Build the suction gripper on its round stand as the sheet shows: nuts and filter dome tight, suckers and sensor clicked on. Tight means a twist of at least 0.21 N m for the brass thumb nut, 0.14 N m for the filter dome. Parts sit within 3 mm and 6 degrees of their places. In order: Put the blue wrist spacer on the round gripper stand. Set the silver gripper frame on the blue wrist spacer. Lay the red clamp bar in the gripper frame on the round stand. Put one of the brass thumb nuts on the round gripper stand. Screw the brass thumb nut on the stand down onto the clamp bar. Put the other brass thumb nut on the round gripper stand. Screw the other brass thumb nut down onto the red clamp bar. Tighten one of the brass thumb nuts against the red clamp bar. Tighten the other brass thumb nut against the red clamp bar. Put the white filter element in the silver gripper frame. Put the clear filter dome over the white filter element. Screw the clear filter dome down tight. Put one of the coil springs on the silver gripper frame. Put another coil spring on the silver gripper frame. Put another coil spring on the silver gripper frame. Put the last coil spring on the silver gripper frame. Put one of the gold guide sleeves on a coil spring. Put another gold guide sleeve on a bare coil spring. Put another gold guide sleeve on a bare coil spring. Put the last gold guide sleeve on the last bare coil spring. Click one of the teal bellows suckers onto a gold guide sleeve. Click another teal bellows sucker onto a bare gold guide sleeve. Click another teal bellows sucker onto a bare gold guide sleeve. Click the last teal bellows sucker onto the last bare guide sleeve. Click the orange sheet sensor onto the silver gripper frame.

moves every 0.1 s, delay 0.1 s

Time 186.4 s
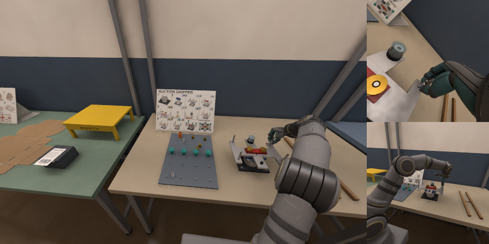C534 R618612374501600502506498600005t513530604i520547605m505547605e565563290

R500504500t500501500i500499500m500499500
R500502500t500499500i500501500m500501500
Rt500498500i500502500m500502500
Rt500498500i500502500m500502500
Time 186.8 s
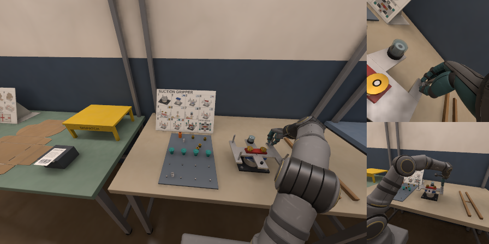C534 R618613374501600502506498600007t513528604i521548605m505548605e565563290

Rt500498500i500503500m500503500
Rt500495500i500506500m500507500
Rt500496500
Ri500505500m500505500
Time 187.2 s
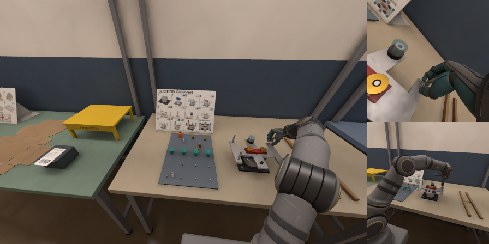C534 R618613374501600502506498600013t513526604i521552605m505551605e565563290

hold
Rt500499500
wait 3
R500487500
R500475500t500498500i499502500m500502500
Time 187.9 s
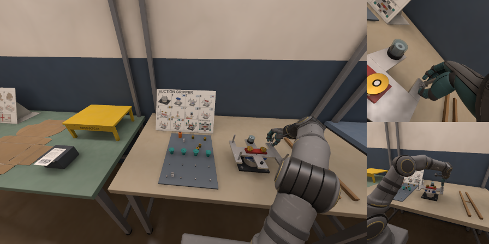C534 R618613374501600502506498600021t512522604i521556605m505556605e565563290

R500463500
R497459501
R485459504
R470461507
